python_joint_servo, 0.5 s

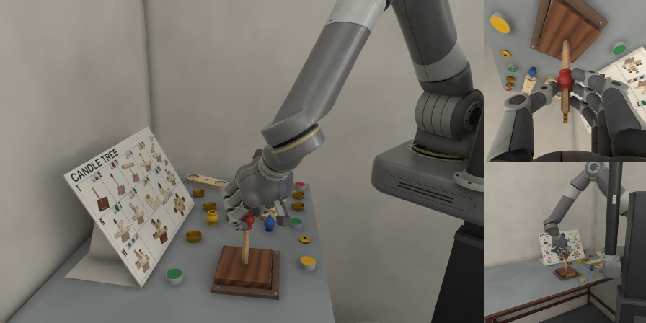R joints -71 33 10 112 -69 67 32, 305 434 171, 54 -22 -81, 40 91 2, 23, tips 0 -23 175, 30 19 177, 0 23 178, -30 19 177. Torso joints 783. Base. Camera -168 933 544, 66 -66 -34, -70 -71 3
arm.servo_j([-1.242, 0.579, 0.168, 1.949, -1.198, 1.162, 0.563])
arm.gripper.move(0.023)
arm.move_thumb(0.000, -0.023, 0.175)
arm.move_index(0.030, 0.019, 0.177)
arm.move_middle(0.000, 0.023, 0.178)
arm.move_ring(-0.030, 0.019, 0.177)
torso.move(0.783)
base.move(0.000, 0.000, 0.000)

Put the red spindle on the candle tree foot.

arm.servo_j([-1.265, 0.750, 0.138, 1.936, -1.266, 1.034, 0.758])
arm.gripper.move(0.007)
arm.move_thumb(0.000, -0.018, 0.174)
arm.move_index(0.030, 0.018, 0.177)
arm.move_middle(0.000, 0.017, 0.177)
arm.move_ring(-0.030, 0.018, 0.177)
